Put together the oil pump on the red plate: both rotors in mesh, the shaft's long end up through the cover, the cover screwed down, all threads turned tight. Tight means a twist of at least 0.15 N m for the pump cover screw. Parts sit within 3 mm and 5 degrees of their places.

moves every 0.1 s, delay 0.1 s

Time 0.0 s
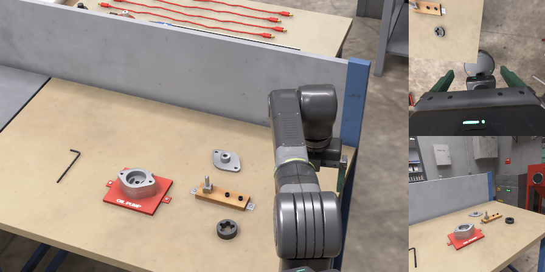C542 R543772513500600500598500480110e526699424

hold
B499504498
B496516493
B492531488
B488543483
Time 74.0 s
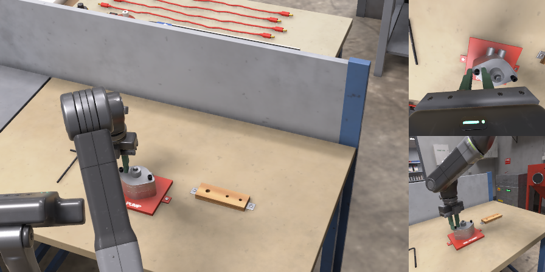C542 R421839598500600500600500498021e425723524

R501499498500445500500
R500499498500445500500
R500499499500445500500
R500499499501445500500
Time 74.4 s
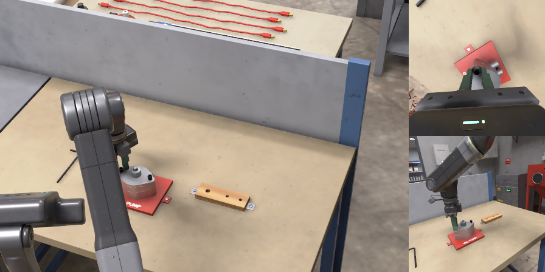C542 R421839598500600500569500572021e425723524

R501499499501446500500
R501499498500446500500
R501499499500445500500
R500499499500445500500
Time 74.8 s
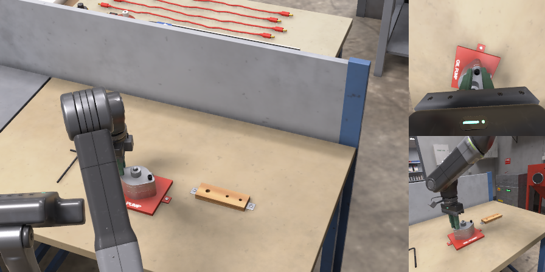C542 R421839598500600500494500600021e425723524

R500499499500446500500
R500499499501446500500
R501499498501445500500
R501499498500445500500
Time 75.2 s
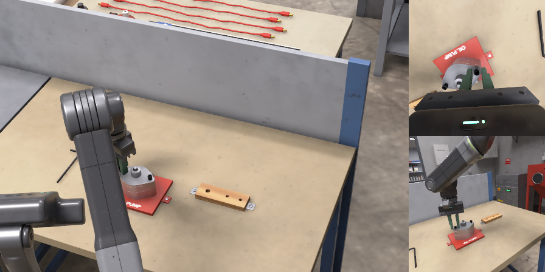C542 R421839598500600500422500563021e425723525

R500499499500449500500
R500499499500468500500
hold
hold
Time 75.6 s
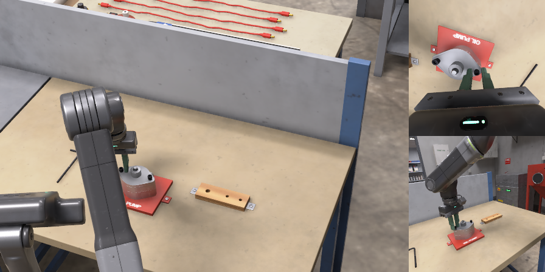C542 R421839598500600500400500499021e425723525

R501499499500500500479
hold
hold
hold
hold
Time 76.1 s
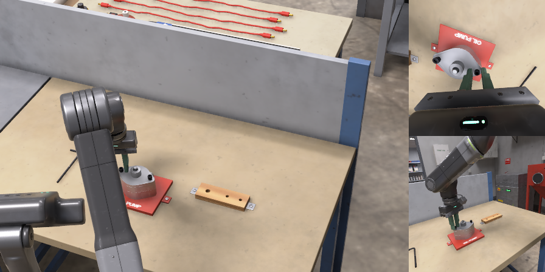C542 R421839598500600500400500498012e425723525

hold
R501499499501504500500
R501499499501523500500
R501499499500544500500
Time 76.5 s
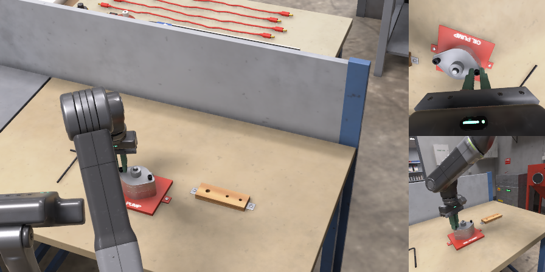C542 R421839598500600500400500505012e425723524

R501499499500553500500
R501499499500554500500
R501500499500554500500
R501500499500555500500
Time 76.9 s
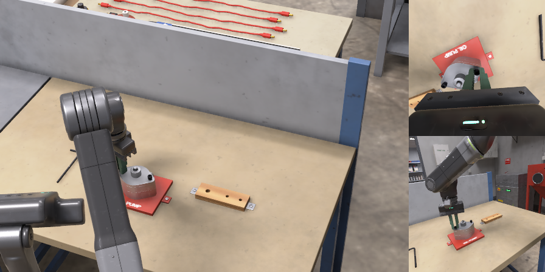C542 R421839598500600500433500574012e425723525

R501500499500555500500
R501500499500555500500
R501500498500554500500
R501500498500554500500
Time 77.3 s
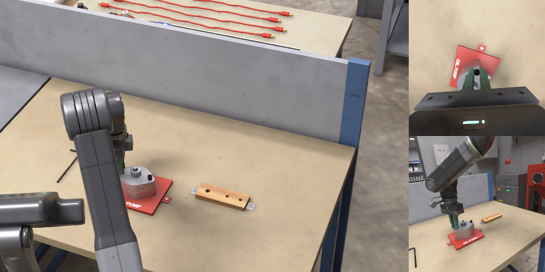C542 R421839598500600500509500600012e425723525

R501500498500555500500
R501499498500555500500
R501499498500555500500
R501499498500555500500
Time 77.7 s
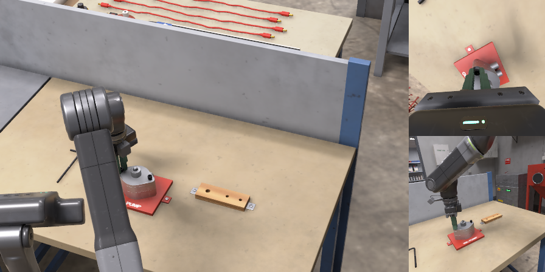C542 R421839598500600500580500561012e425723524

R501499498500554500500
R501500498500554500500
R501500498500555500500
R501500498500555500500
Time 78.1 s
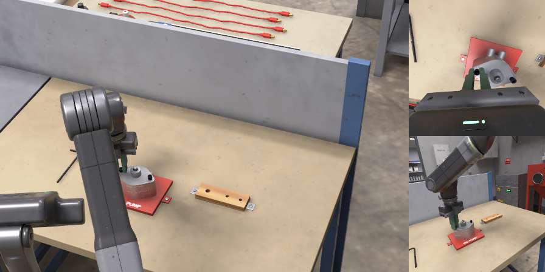C542 R421839598500600500598500482012e425723524

R501500498500554500500
R501500498500554500500
R500500498500555500500
R500500498500555500500
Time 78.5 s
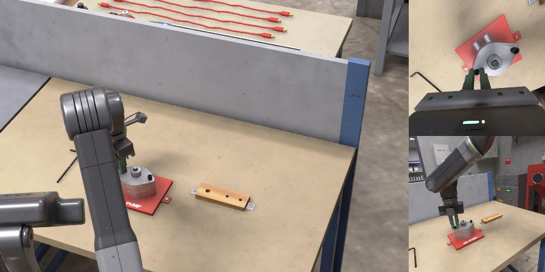C542 R421839598500600500554500416012e425723525

R500500498500555500500
R501499498500555500500
R501499498501554500500
R501499499501554500500
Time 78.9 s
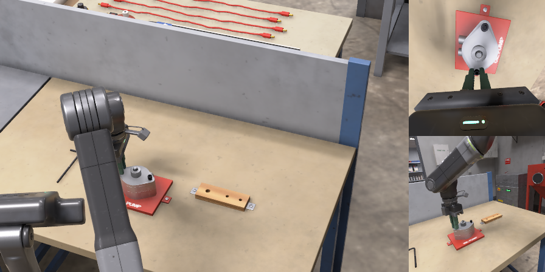C542 R421839598500600500474500403012e425723525

R500499499500555500500
R500499499500551500500
R500499499500532500500
hold
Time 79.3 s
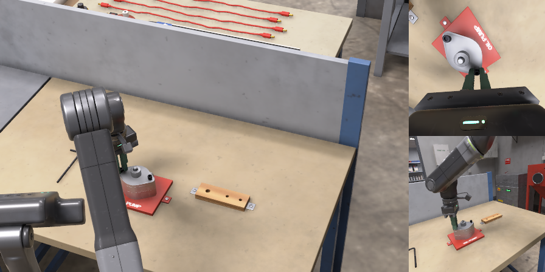C542 R421839598500600500415500448012e425723525

hold
hold
R501499499501500500510
R501499499501500500509
hold
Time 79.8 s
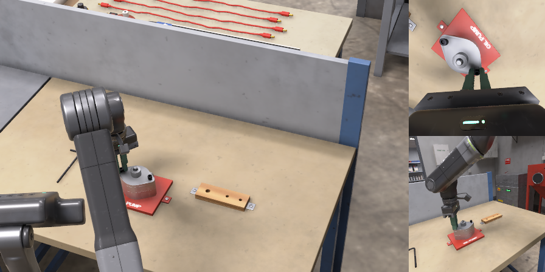C542 R421839598500600500413500451012e425723525

hold
hold
hold
R500499498500488500500
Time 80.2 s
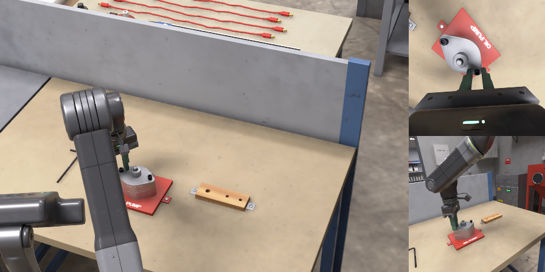C542 R421839598500600500413500451021e425723525

R500499498500466500500
R500499498500450500500
R501499499500446500500
R501499499500446500500
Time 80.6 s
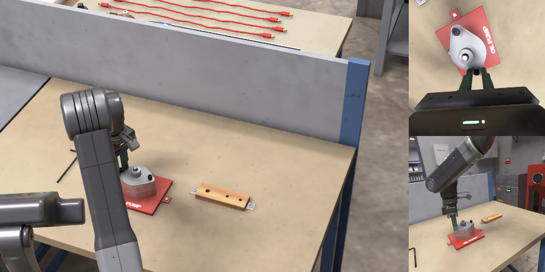C542 R421839598500600500442500419021e425723524

R501499499500445500500
R500499499500445500500
R500498499500445500500
R500499499500445500500
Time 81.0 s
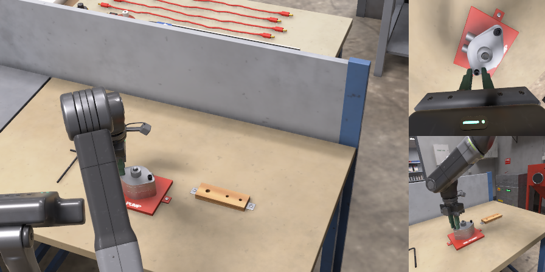C542 R421839598500600500520500402021e425723524

R501499498500446500500
R501499498500446500500
R500499499500445500500
R500499499500445500500
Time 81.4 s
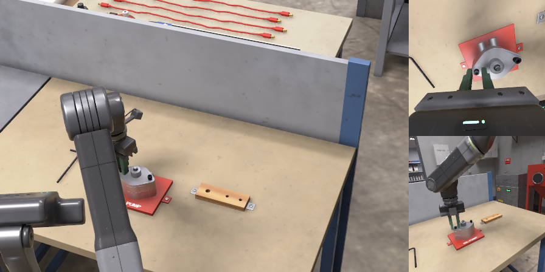C542 R421839598500600500586500449021e425723524

R500499499500446500500
R501499498500446500500
R501499499500445499500
R501499499500445499500
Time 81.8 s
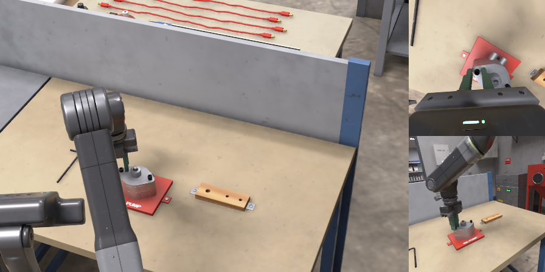C542 R421839598500600500596500528021e425723524

R500499499500445500500
R500499498500445500500
R501499498500446500500
R501499499500446500500
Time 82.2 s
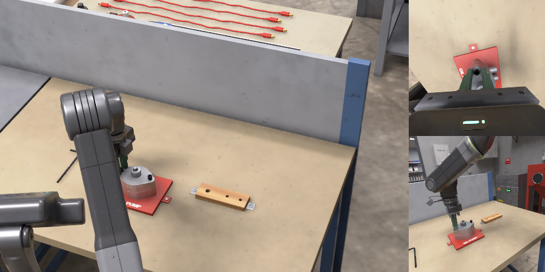C542 R421839598500600500543500590021e425723524

R501499499500445500500
R500499499500445500500
R500499499500446500500
R500499499500446500500
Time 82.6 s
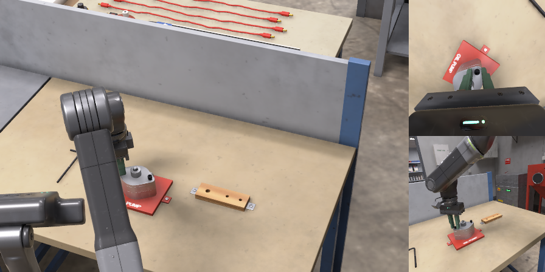C542 R421839598500600500463500593021e425723525

R501499498500445500500
R501499498500445501500
R501499499500445501500
R500499499501458500500
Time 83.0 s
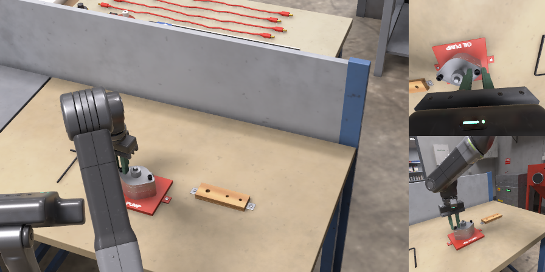C542 R421839598500600500407500536021e425723525

R500499499501480500500
R500499499500495500500
R501499499
R501499498500500500479
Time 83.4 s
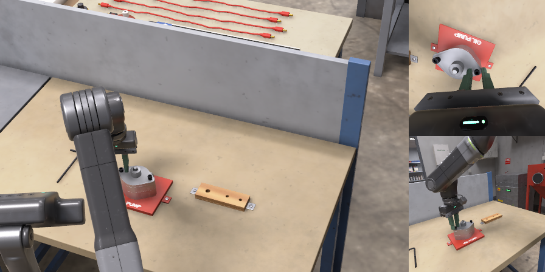C542 R421839598500600500400500498021e425723524

hold
R500499499
hold
hold
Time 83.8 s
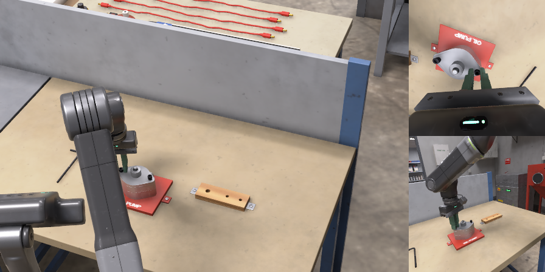C542 R421839598500600500400500498012e425723524

hold
R501499499500513500500
R501500499500535500500
R501500499501549500500
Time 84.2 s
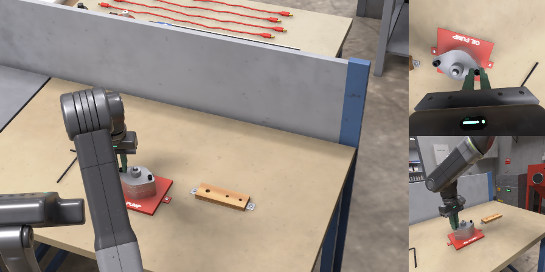C542 R421839598500600500401500513012e425723524

R501500499501554500500
R501500499500555500500
R501500499500555500500
R501500499500554500500
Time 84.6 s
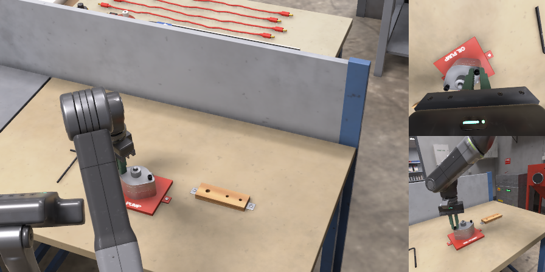C542 R421839598500600500441500581012e425723524

R501500499500554500500
R501500499500555500500
R501500498500555500500
R501500498500555500500
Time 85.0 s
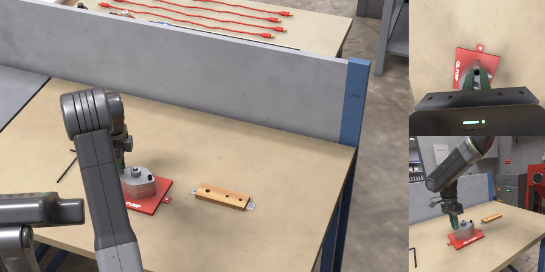C542 R421839598500600500520500598012e425723525

R501500498500554500500
R501500498500554500500
R501500498500555500500
R501500498500555500500
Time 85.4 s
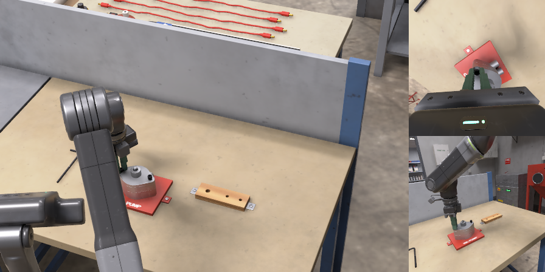C542 R421839598500600500585500552012e425723524

R501500498500555500500
R501500498500554500500
R501500498500554500500
R501500498500555500500
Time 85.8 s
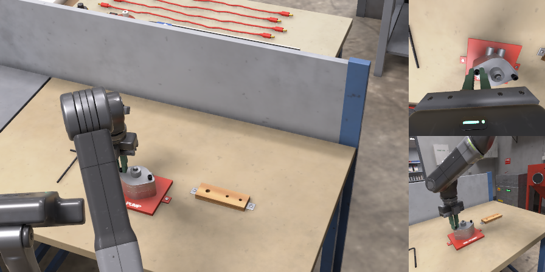C542 R421839598500600500596500473012e425723524

R500500498500555500500
R500500498500555500500
R500500498500554501500
R500500498500554501500
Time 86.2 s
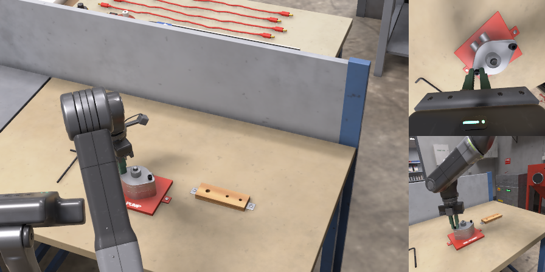C542 R421839598500600500544500410012e425723525

R500500498500555500500
R500500498500555500500
R500500498500555500500
R500500499500555500500
